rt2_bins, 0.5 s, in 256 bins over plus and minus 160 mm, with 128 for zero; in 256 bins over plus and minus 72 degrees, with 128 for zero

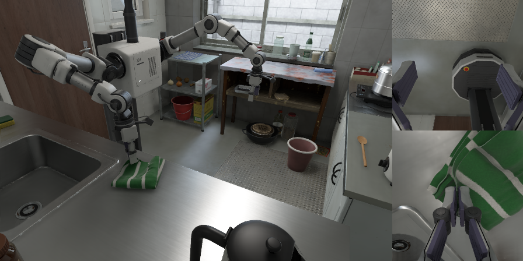R 468 -524 39, 16 -7 -99, 92 -35 17, 2. L 680 247 46, 0 0 -100, 0 -100 0, 96. Camera 1020 -1051 582, -41 76 -50, 88 48 1

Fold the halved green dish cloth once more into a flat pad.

0 125 134 131 128 128 128 255 128 128 128 128 128 128 0
